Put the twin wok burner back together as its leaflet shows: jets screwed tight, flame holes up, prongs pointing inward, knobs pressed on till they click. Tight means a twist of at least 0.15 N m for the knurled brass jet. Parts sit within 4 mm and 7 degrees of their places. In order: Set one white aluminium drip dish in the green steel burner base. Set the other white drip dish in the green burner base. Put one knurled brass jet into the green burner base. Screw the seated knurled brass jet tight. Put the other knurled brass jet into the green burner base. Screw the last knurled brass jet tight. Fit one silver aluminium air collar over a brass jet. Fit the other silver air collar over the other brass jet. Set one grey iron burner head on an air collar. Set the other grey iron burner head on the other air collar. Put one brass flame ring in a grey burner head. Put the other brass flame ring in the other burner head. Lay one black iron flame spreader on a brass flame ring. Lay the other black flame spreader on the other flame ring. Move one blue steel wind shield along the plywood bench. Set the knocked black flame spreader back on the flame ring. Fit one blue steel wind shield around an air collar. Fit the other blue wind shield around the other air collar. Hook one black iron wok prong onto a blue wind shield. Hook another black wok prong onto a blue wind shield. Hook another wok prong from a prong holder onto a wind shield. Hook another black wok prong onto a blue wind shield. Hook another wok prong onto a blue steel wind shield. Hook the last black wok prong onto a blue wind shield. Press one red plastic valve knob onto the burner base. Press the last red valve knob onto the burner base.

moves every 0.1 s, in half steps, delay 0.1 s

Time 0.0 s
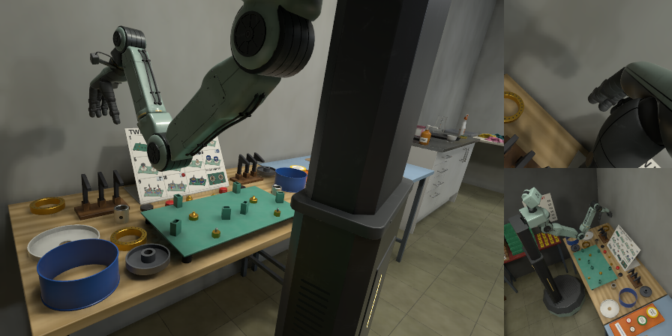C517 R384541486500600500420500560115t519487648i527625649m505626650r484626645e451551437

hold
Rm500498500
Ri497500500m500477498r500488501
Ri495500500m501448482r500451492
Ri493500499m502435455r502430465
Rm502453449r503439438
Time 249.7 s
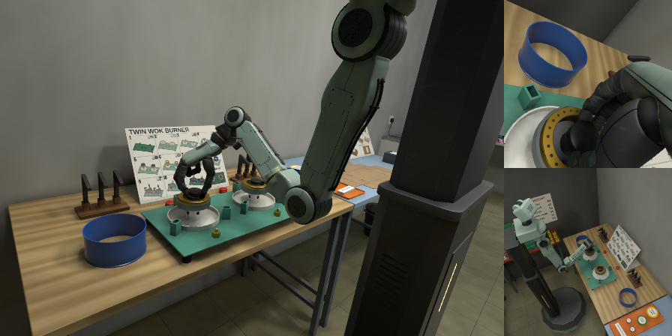C517 R464590466499600500402499479038t520528648i530584650m508584649r487551567e545573422

hold
hold
R502502501t501510498i500494498m500494498
R502504501t500503500i500498500m500498500
R502502501t500499500i500501500m500501500
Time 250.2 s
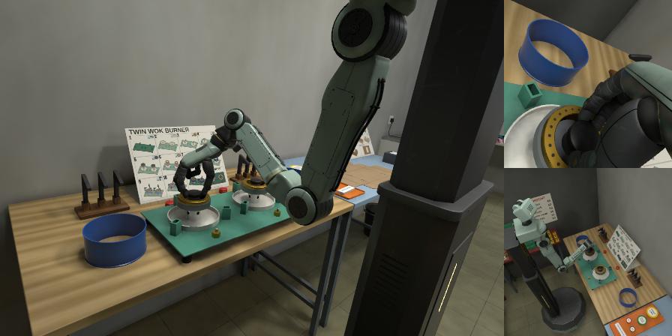C517 R463591466499600500402499479038t519528648i531585650m508585649r487551567e546573422

hold
R502500501t500498500i499501500m500501500
Rm500501500
R500498500t500495500i500503500m500503500
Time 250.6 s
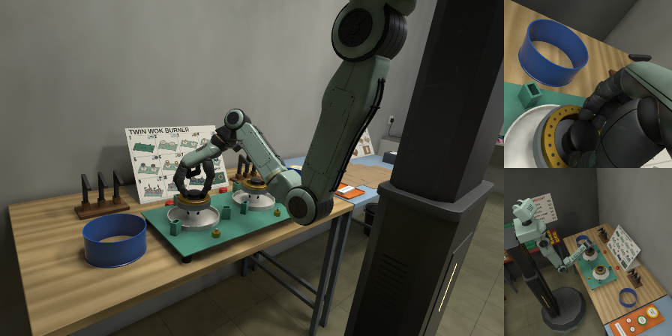C517 R464591466499600500402499479040t519528648i531587650m508586650r487551567e546573422

Rt500490500i500508499m500507500r500499504
R500496500t500488500i500509499m500508500r500497507
R502494501t500488501m500508500r500497508
R502488501t500491501i500504500m500503500r500499507
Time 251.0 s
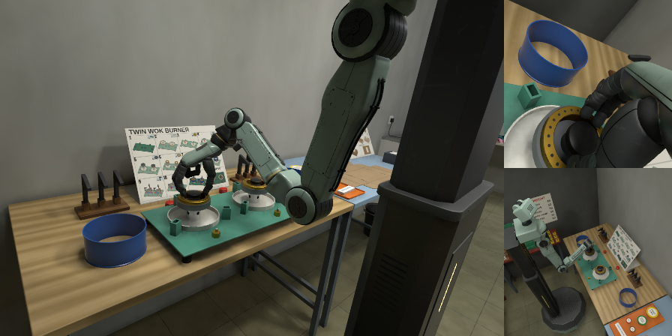C517 R464590466499600500402499479055t519519648i530594649m508593649r487549572e545573422

R500480500t500500501i500499500m500499500r500500506
R498474499t500504500i500497500
R498474499
R500484500i500499501
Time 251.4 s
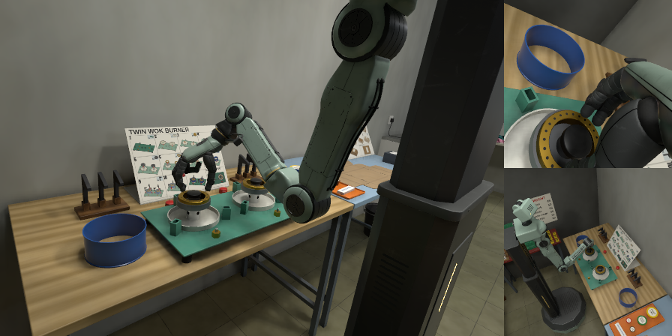C517 R464586466499600500402499479057t519517649i530594649m508594649r487548579e544573423

R500494500
hold
hold
R497476497t500501500i500498499m500499500
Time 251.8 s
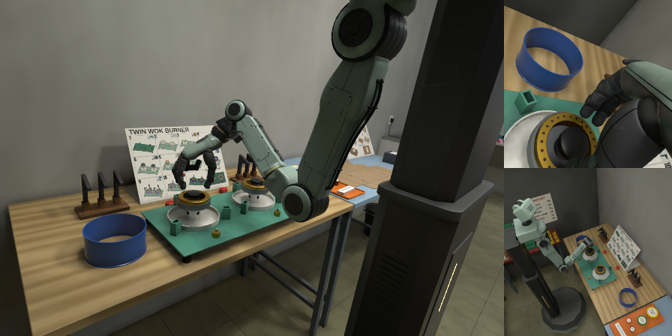C517 R464584466499600500402499479056t519519649i530594650m508594649r487548579e543572424

R492456492499496502500t500505500i500494499m500495500
R478458480498488510500t500508500i500491500m500492500
R468472464495482517500t500510500i500490500m500490500
R460494457493478521500t500511500i500489500m500489500
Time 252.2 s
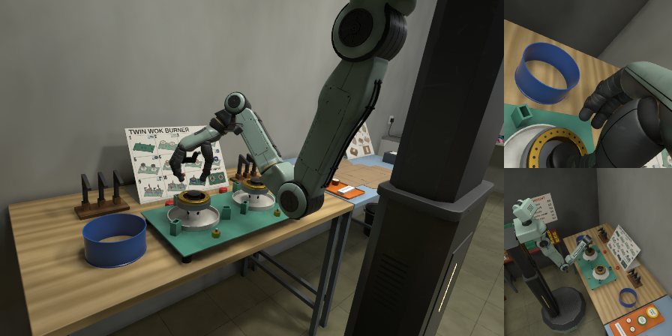C517 R460577462494600499404494473044t519524649i530587650m508588649r487548579e540571426

R459518454491476520500t500510500i500495500m500490500
R456534455489476519500t500503500i500496500m500496500
R456542455489476521500t500503500i500497500m500497500
R458546456489478521500t500501500i500499500m500499500
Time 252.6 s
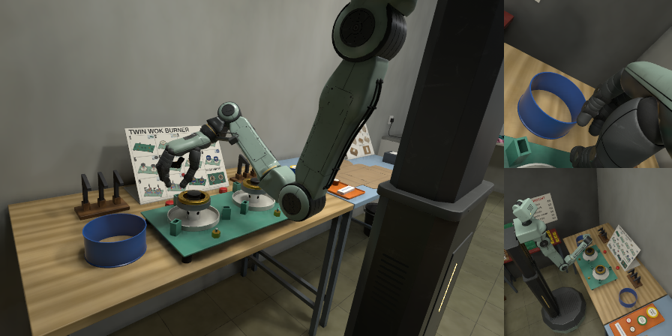C517 R450580452480598490412478457025t520534649i530579650m508578650r487548579e541572424

R458548456489478521500t501506498i500498499m500497499r500500499
R458548456487476520500t500502500i500499500m500499500r500500501
R459548458488478519500t500503499m500499500r500501500
R463542464489482515500t500507498i500496499m500497499r500501497
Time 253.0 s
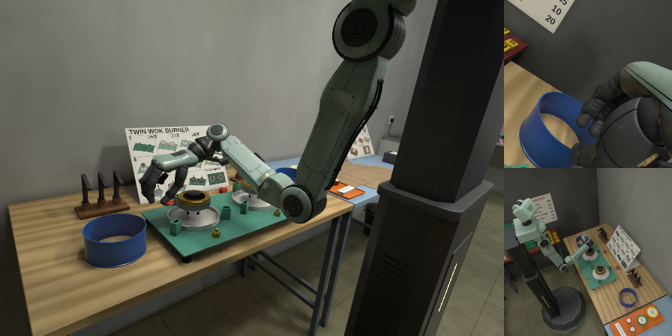C517 R440590441469592477426461445020t520537648i530576649m508576649r487548579e541572423

R471532472490486513500t500499500i500499500m500500501r500500501
R485518485494492508500t500502500i500499500m500499500r500499500
Rt499495502i500502501m500502501r500499502
Rt500500501i501500500m500499499
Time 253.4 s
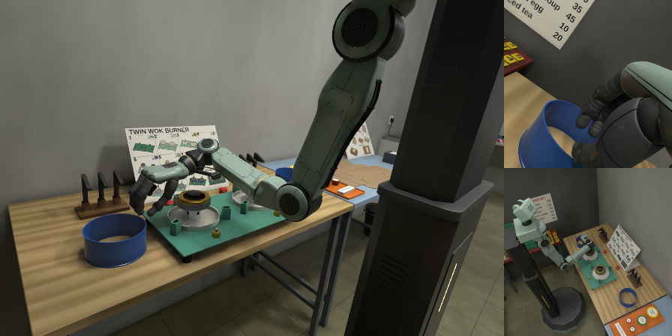C517 R435596436465588469434453442016t520539648i530575649m508575650r487548579e539572423

R500500500t500498501i500501500m500501500
R500504500t500499500
R500524500
R500544500
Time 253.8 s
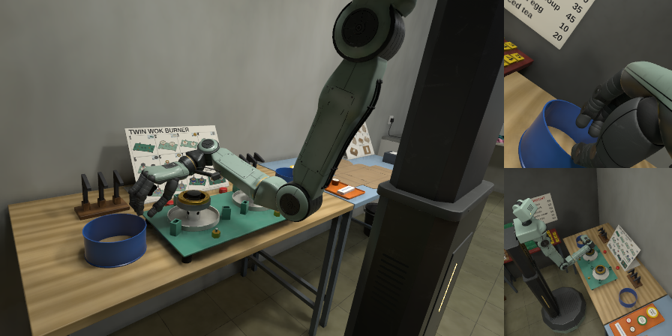C517 R435597436465588469434453442019t520537649i530576650m508575649r487548580e539572423

R500552500
R500546500
R500528500
hold
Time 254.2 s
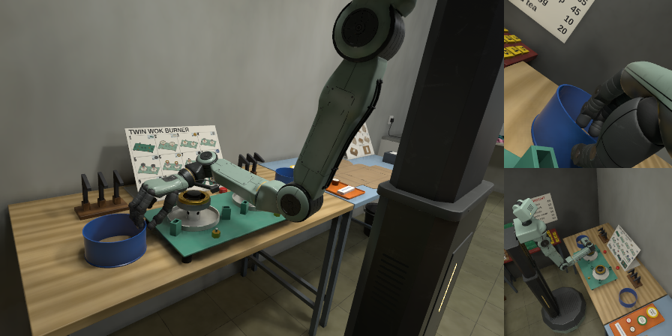C517 R435607436465588468434453442020t519537648i530576650m508576649r487548580e539572423

hold
hold
Rt500505501i498497500m499497501
Rt501510498i498493498m499493497
Rt501511498i498493498m499493497
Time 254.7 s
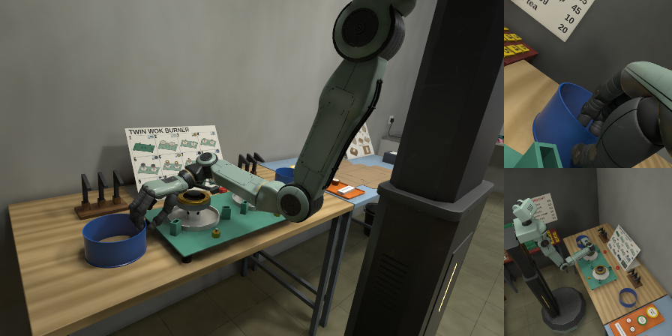C517 R434607436465588469434453442019t519537649i530575650m508575650r487548580e540572423

Rt502513497i499493498m499493497
Rt502512497i499493498m499494497
Rt501514496m499494497
Rt501515495m500494497
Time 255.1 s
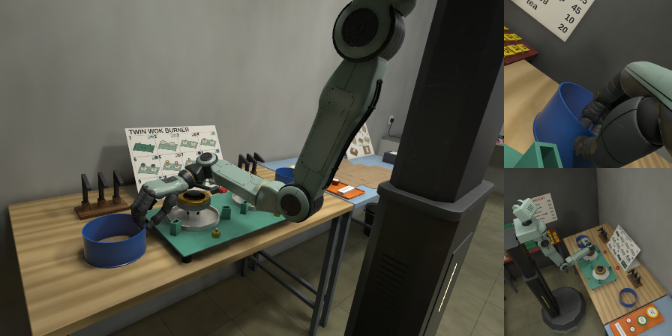C517 R435607436465588469434453442002t521547648i528570648m506567647r487548580e540572423

Rt501514495m500494497
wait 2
R500484500
R500468500
R500458500
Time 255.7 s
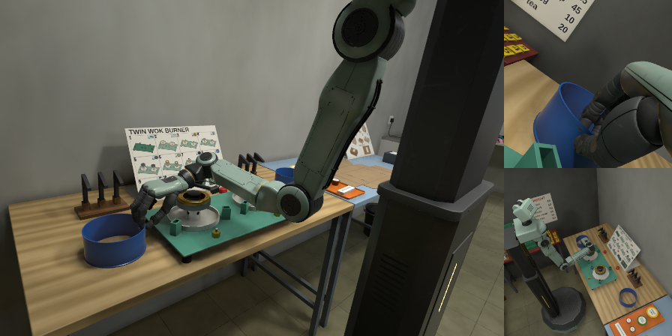C517 R434606436465588469434453442001t521548648i528570649m505566646r487548580e540572423

R501456498
R500458500
R500464500t500510496
R502478501m500494496
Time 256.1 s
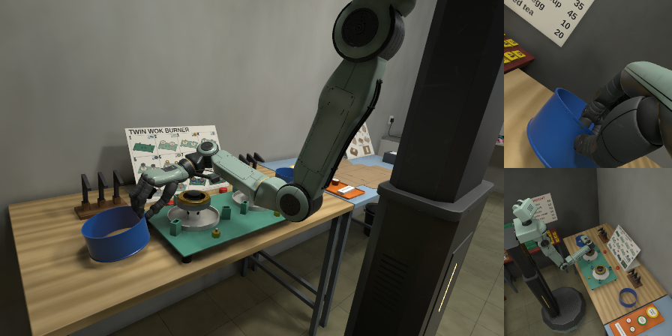C517 R434598436465589469433454442002t521548647i528571649m505568647r487548580e539572423

hold
hold
Rt501511497i500493498
R500492500
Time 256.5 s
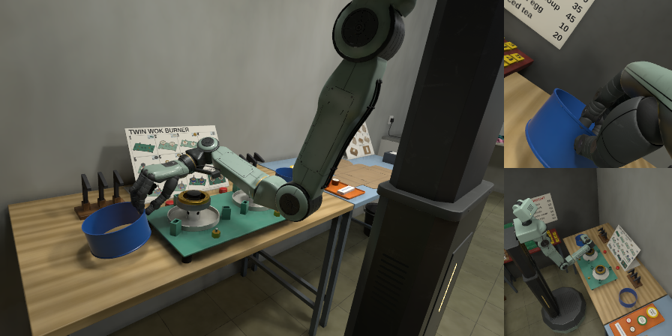C517 R435595436465589469433454442003t521548647i528571649m505568647r487548580e539572423

R505470504
R513444510498502504500
R533428521498506506500
R551424533495508507500
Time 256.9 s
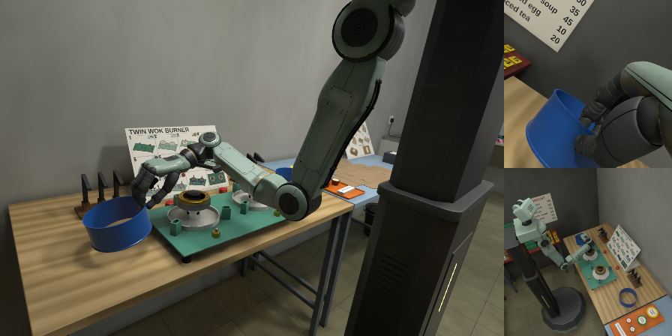C517 R436589437464588469433453442003t521548648i528572649m505569647r487548580e539572424

R566432544494512508500
R576444550496514509500
R584456554495516511500
R585466554495516511500
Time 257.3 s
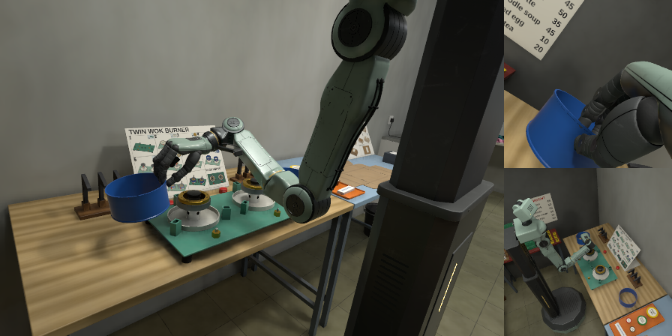C517 R449574446457585471431448449003t521548648i528572650m505569647r487548580e545573423

R586472557496516509500
R588476560496516509500
R588484558497516512500
R585494556498516510500
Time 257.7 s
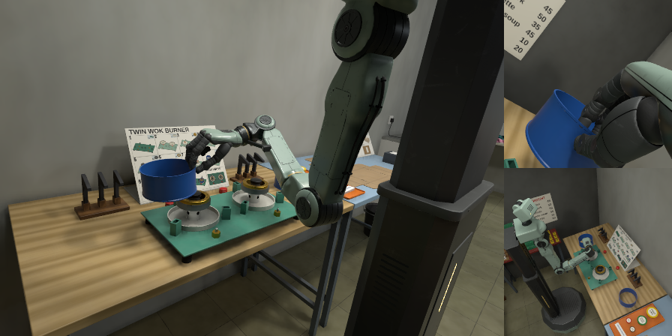C517 R468567459447581475430441460003t521548648i528572649m505569647r487548580e552574420

R568514545497512507500
R546532531498508506500
R523524517
R507508505
